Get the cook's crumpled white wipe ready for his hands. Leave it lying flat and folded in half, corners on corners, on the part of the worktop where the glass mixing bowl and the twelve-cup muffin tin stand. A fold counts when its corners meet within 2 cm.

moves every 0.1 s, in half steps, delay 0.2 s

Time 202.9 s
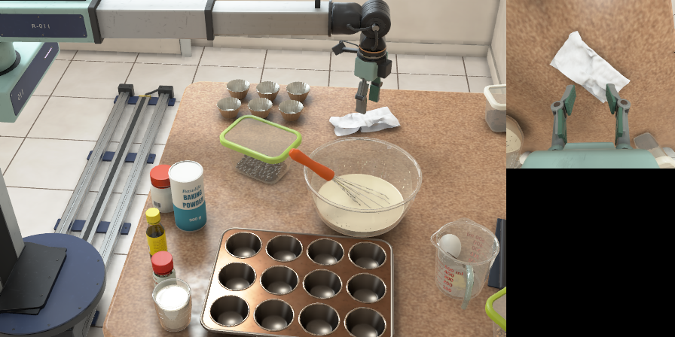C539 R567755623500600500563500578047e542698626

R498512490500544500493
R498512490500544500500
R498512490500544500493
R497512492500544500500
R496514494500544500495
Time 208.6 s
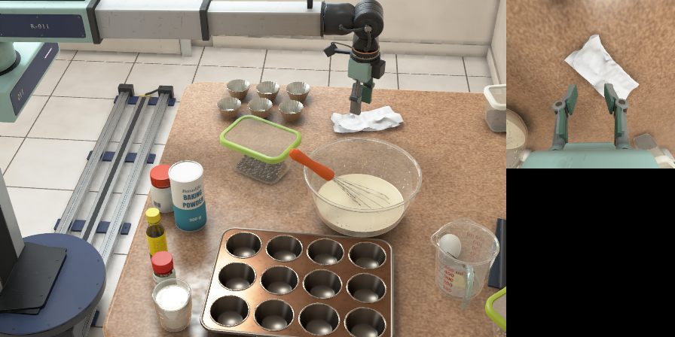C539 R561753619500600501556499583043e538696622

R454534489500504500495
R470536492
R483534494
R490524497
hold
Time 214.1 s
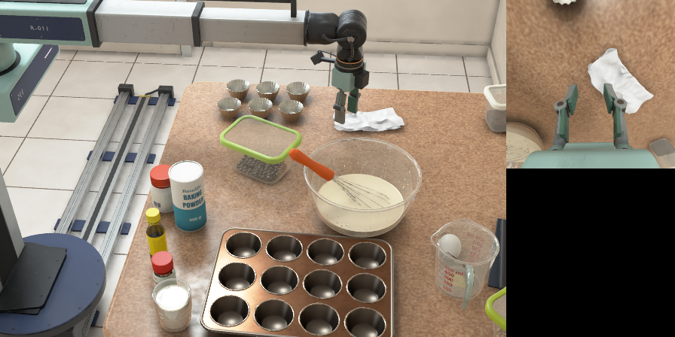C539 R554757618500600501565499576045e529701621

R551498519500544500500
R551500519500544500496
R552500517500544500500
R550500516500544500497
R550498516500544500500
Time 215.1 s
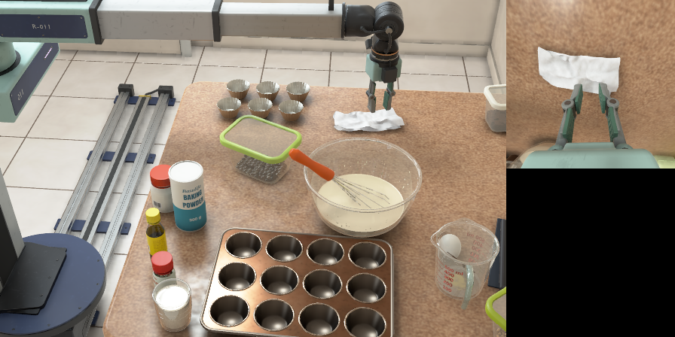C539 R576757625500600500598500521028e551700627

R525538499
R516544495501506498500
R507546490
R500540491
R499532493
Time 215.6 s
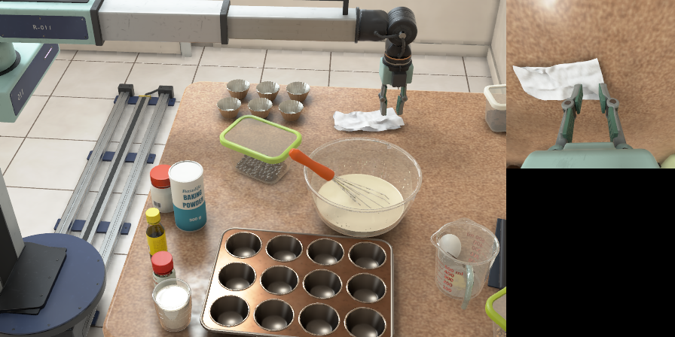C539 R583762626500600500600500503028e558705628

R499526497
R498516499500500500497
R500506500
R500494500
R500478500500500500510
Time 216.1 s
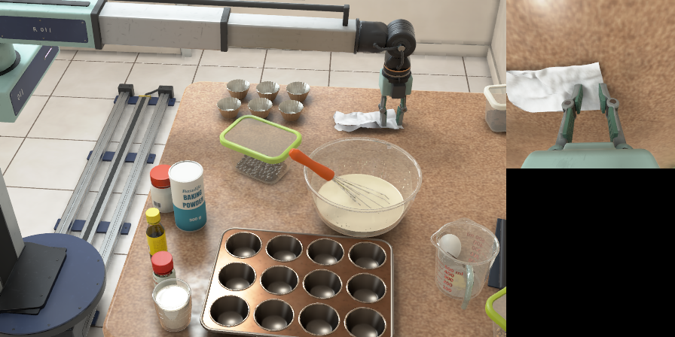C539 R583768625501600501600499502028e558711627

R492456503500500500505
R479440505500500500528
R463446511
R449460513500500500540
R441474515500500500540
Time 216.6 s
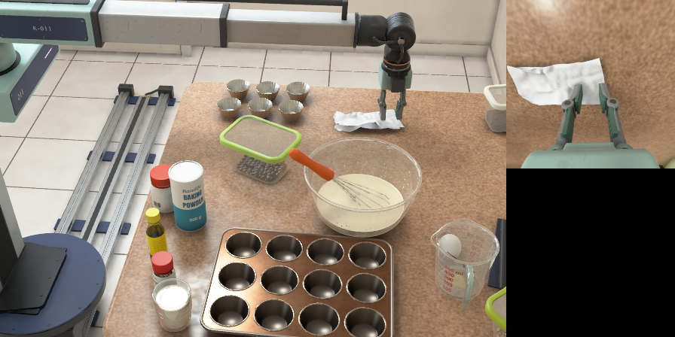C539 R582763625500600501600500502032e557705627

R443480516500500500534
R453486514
R464490509
R479494505
hold
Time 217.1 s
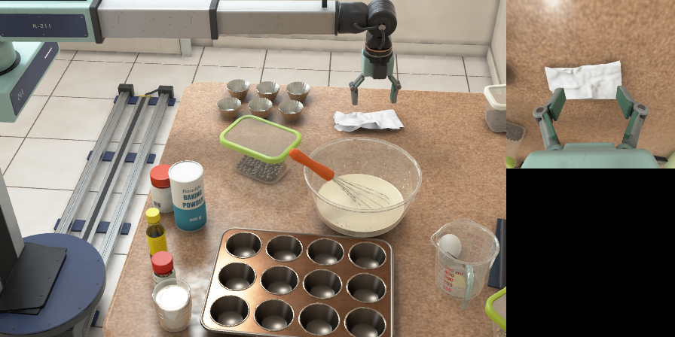C539 R572756628501600501600499502084e545700630

hold
hold
R497502492500498500489
R493506483500498500467
R486512469500496500500
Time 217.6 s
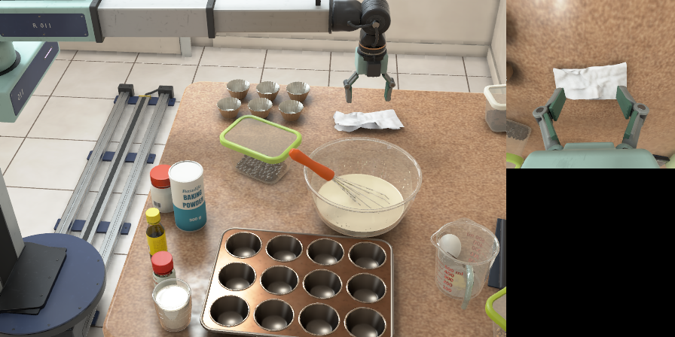C539 R568755629501600501600499502084e543699631

R483516462500494500460
R483524462500496500470
R486532469500496500500
R493540479
R496542485
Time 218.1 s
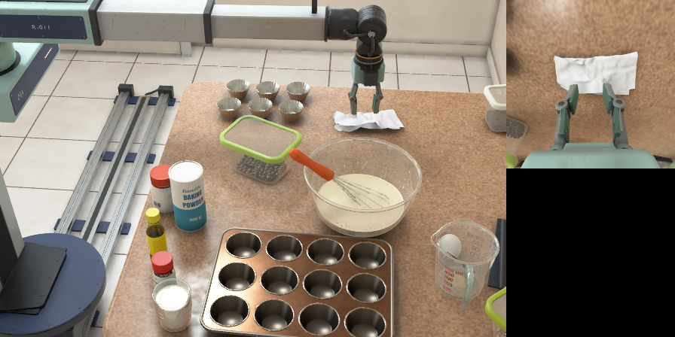C539 R565758623501600501600499505042e540701626

R500542491
R501538494
R500532496
R501524498
R500516500
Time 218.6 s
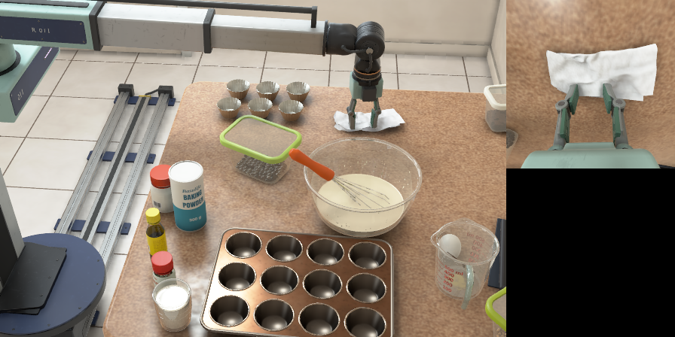C539 R565767620500600501600499506042e540709623

R500508500
R500492500
R502474501500500500510
R503450508
R506434519500502500532
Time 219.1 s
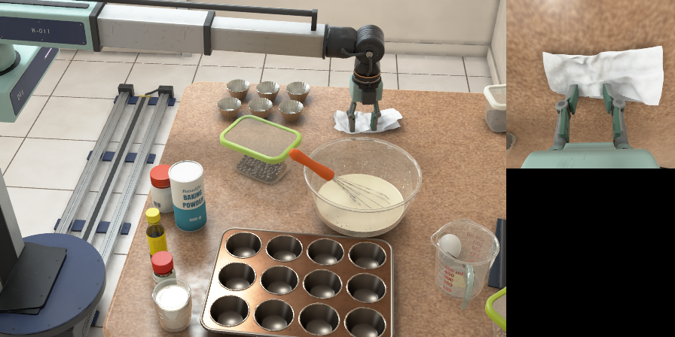C539 R565768620500600501600500506042e540711622

R513442533500504500500
R516456539500506500531
R514472538
R512482530500504500500
R508490520
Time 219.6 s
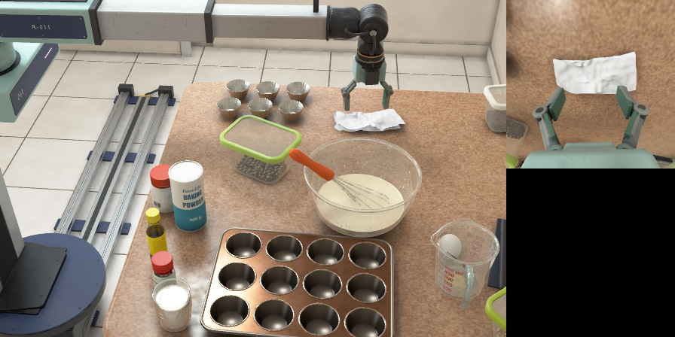C539 R567757625500600501600500504084e541701626

hold
hold
hold
R505512498
R512526499500498500500
R516544499
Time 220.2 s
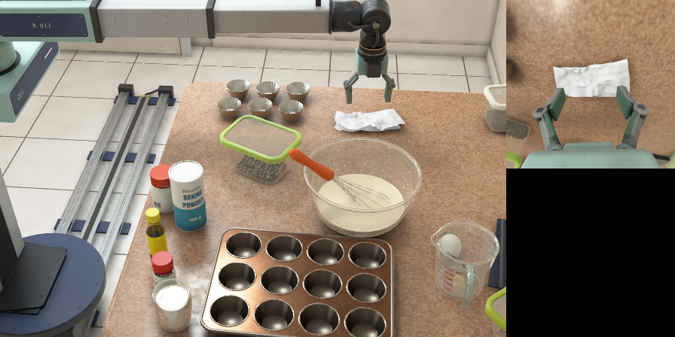C539 R568755628500600501600500503084e543699630

R518554500500496500500
R513556500
R509554500
R504546500
R502538496
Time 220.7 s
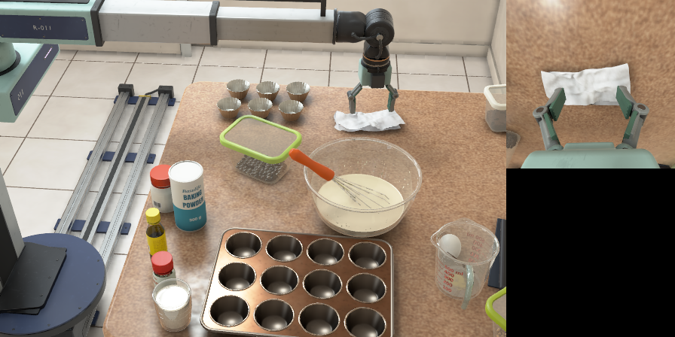C539 R571763628500600501600500504084e546707630

R499526479500504500500
R499512457500510500500
R496504431500514500500
R497504411500518500500
R497504403500520500500
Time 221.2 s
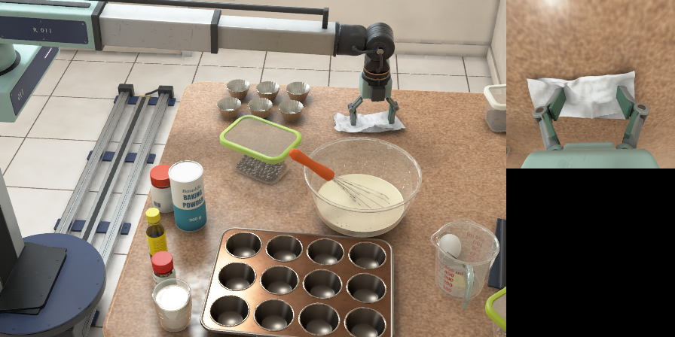C539 R571771625500600501600500502084e546713627

R497504398500520500500
R497504398500520500500
R496506400500520500500
R496506409500516500500
R496506422500512500500
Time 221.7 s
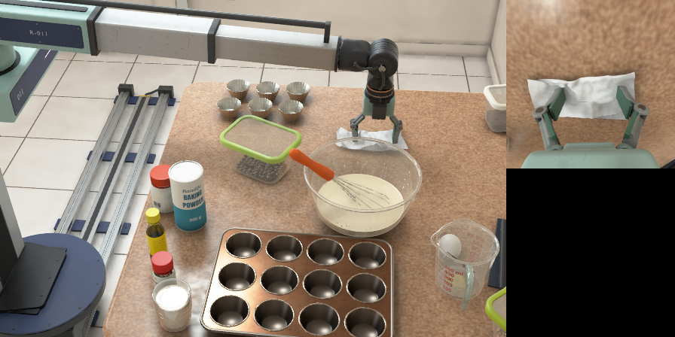C539 R571771606500600501599500489085e546713610

R497506434
R497506443
R499506448
R498506454
R500506469
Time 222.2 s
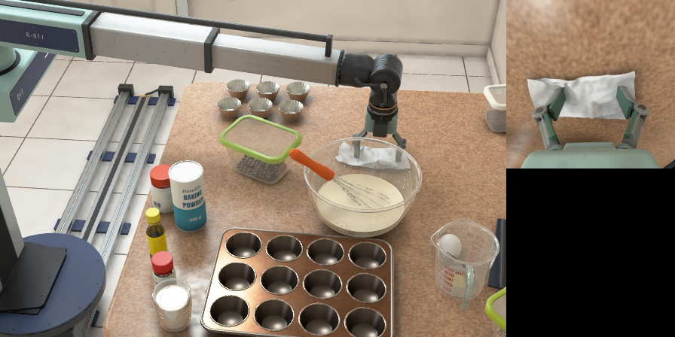C539 R570771590500600501598500480085e546713595

hold
hold
hold
hold
R501488498
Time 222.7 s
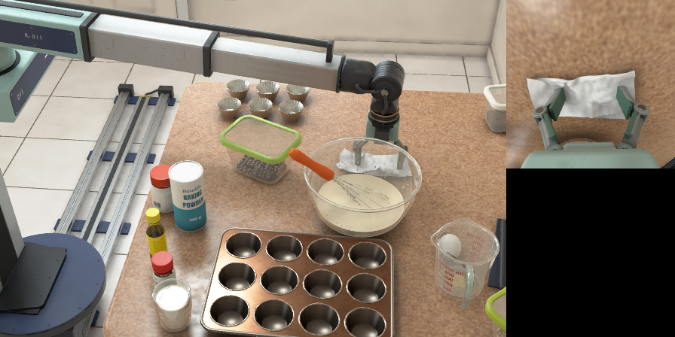C539 R570771584500600501598500480085e546713590

R502466501500500500503
R515436510
R531414522500500500509
R556414535
R571424542
R567442540500500500503
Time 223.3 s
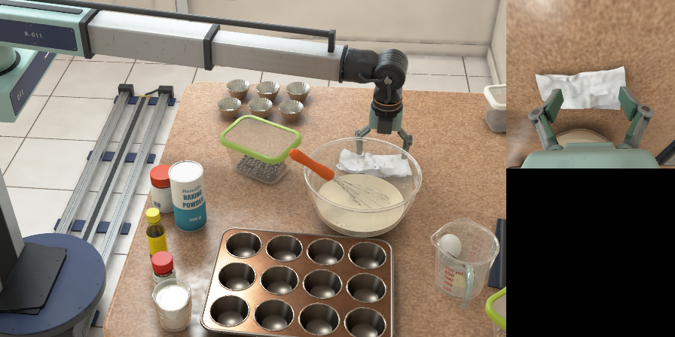C539 R572762585500600501598500480094e547705591

R554458531
R531476518
hold
hold
hold
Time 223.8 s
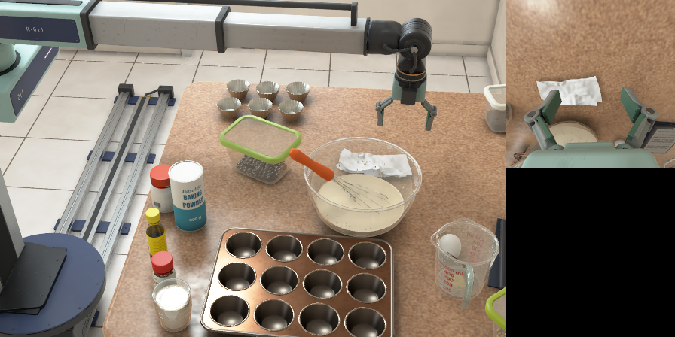C539 R584750592500600501598500480096e560694597

R499506488500496500488
R499512475499492502463
R497520456499486502500
R497520456499486502500
R498514468
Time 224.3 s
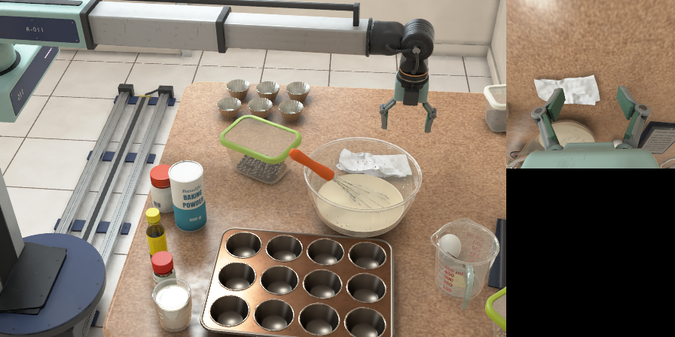C539 R585750591500600501598500482086e560694596

hold
R500502496500498500500
hold
hold
hold
R499506488499496497490
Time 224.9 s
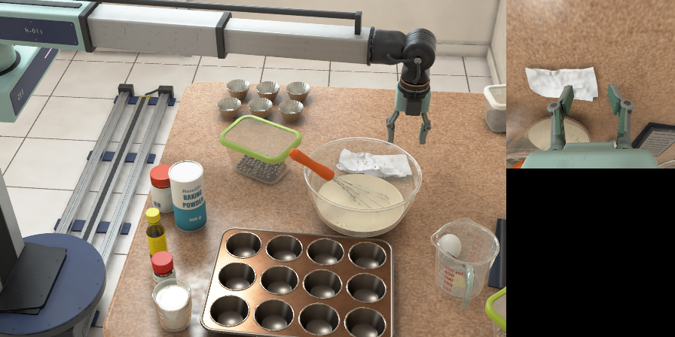C539 R584753585499600501599501489059e561697591

R496512476500492496468
R495522455500486491500
R496530445499482488466
R496536445499482488500
R497538452498484490500
R497540470
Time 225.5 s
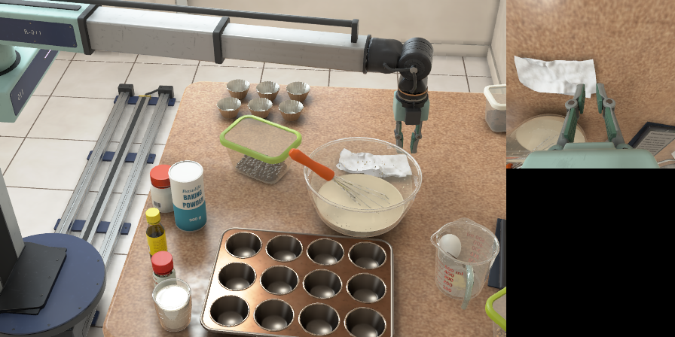C539 R584756579504600501600497496016e558700585

R500542487
R499536497
R500528500
R500524500
R500522500
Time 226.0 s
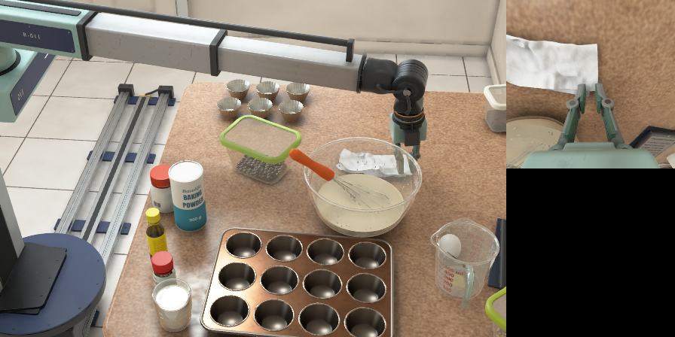C539 R583765573508600500600492503016e555708580

R500516500
hold
R496506504500496504500
R490506511500490509500
R482508518499484511500
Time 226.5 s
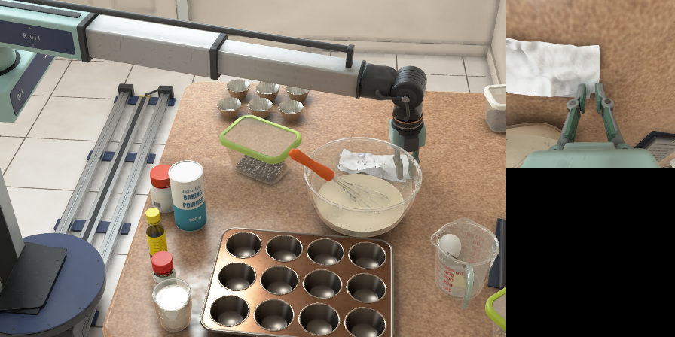C539 R583768573508600500600492503016e555711580

R480508522498482513500
R480508523497484514500
R484506519498486513500
R488506514500490509500
hold
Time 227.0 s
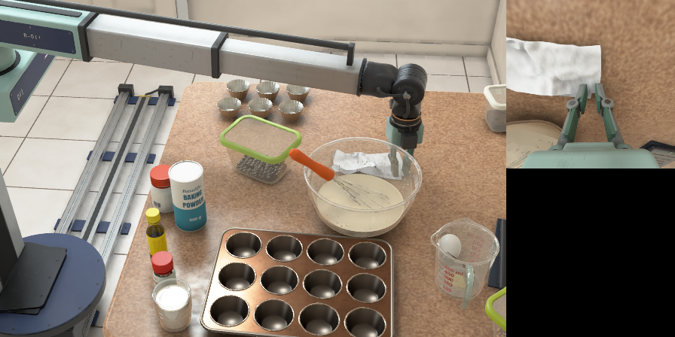C539 R580768575501600500599499511015e556711583

hold
hold
hold
R500490500
R500474500500500500518
R504464502501500498500
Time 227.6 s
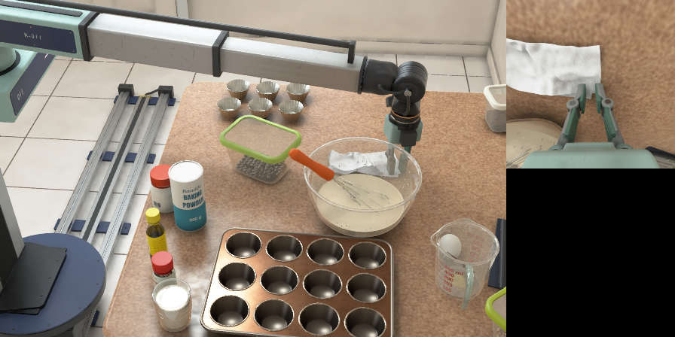C539 R579768577497600499599503517016e557711585

R506464501500500496528
R510474503501500494500
R511482501
hold
hold
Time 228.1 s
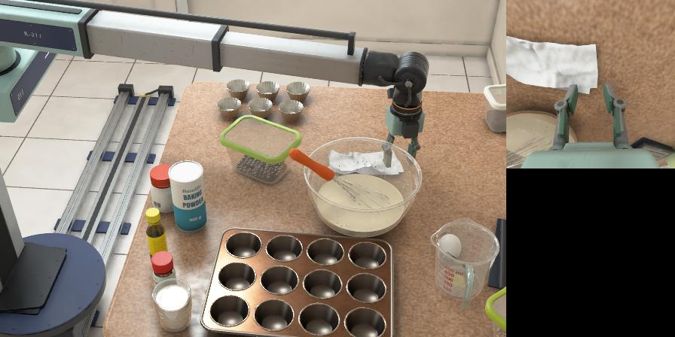C539 R580762578499600500599501517044e556706585

hold
hold
R498506499500500500488
R498514499501502503472
R499520497
R499522497501504503471
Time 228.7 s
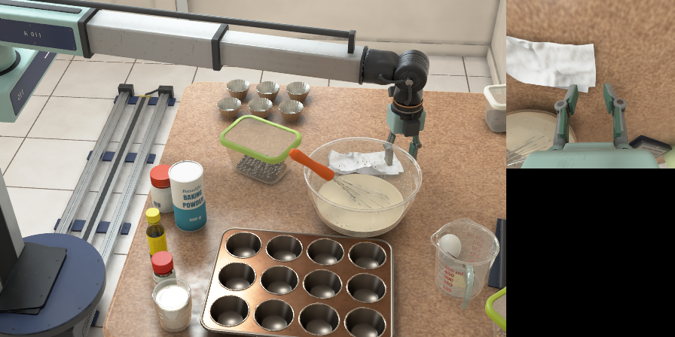C539 R580761578500600500599500517044e556705585

R499522497499502502500
R499522497
R501524498499500502500
R500524500
R500518500499500502500
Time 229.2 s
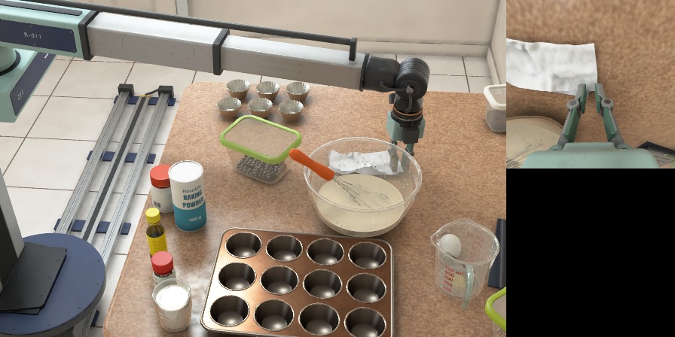C539 R580767577498600500599502515015e557709584

hold
hold
hold
R498508499501500503494
hold
R496508500501500503493
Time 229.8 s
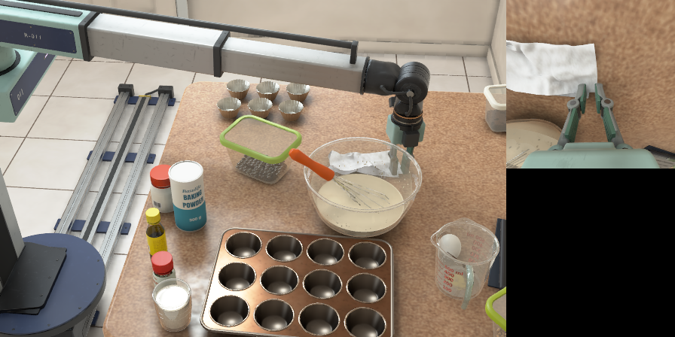C539 R580768577498600499599502515015e558711584

R494508499499500502500
R494508499499500502497
R494508499
R496508500499500502506
hold
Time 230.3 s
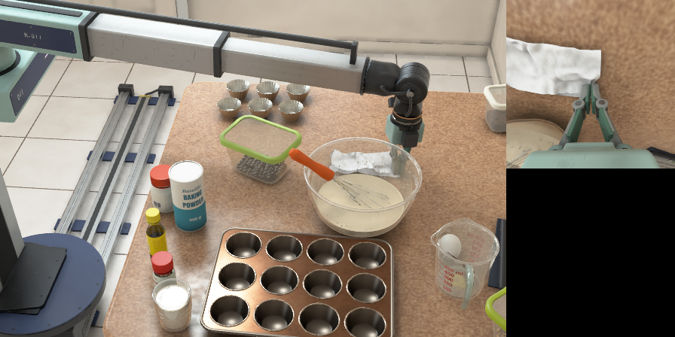C539 R579769577496600500599504515002e558711584

R498508499
R500508500499500502497
hold
hold
hold
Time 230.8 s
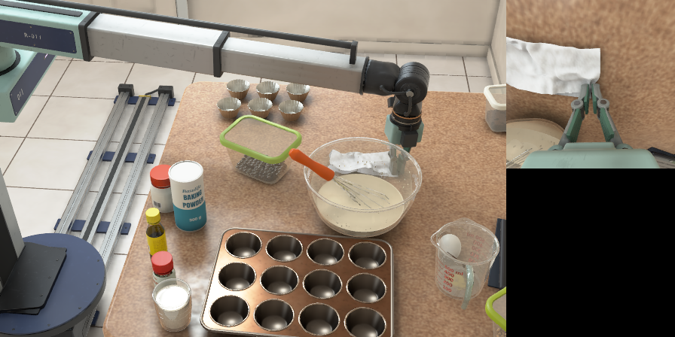C539 R579769577496600499599504515005e558711584

R501508498500500500506
hold
hold
R498502499
R498496499501500498512
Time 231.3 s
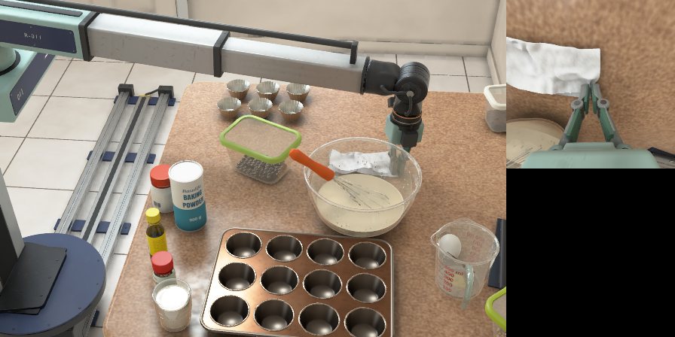C539 R579769577495600499599505515005e558711584

R498492499
R498490499501500498510
R502484501502500496500
R504480500500500496516
R504474500500500496500
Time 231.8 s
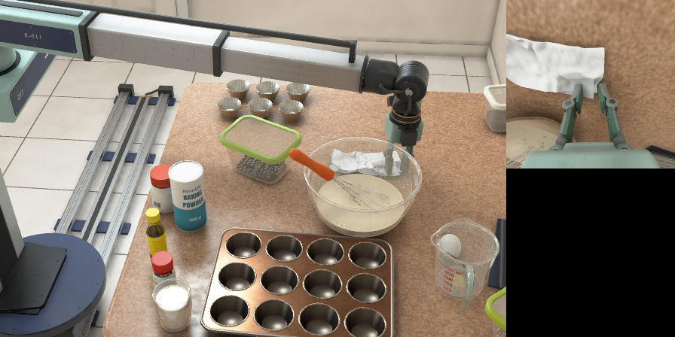C539 R579767577496600499599504515026e557710584

R504470500500500496513
R504470502
R502476501502500496500
R502488501501500498500
R500496500
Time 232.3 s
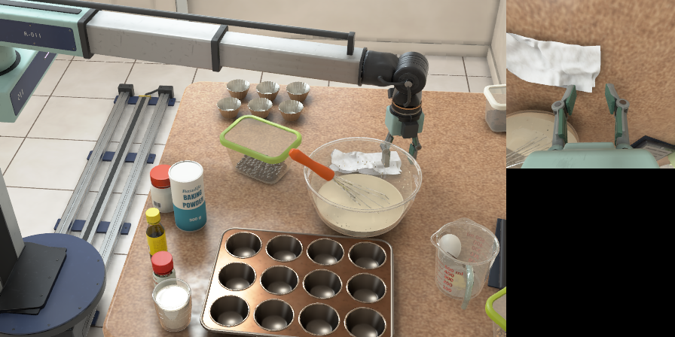C539 R579762577499600500599501515050e556705584

hold
R500500500
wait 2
R500484504
R497466510
R494438521
R489422535500502500515
